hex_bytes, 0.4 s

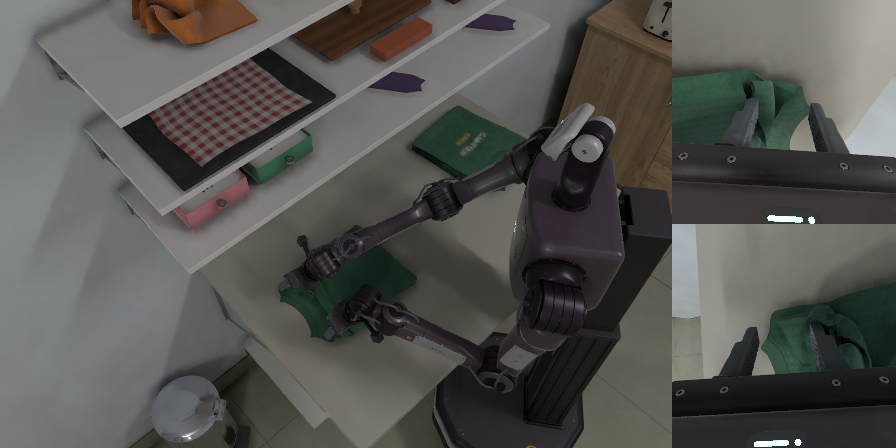R -223 1447 922, -56 80 23, 72 33 61, 53. L -87 1452 765, -40 91 11, -74 -25 -63, 52. Base. Camera 1495, -5 79 62, 100 6 0

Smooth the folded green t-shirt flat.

7DF73782B8D783189293380C8D282A7607F7837923800800800
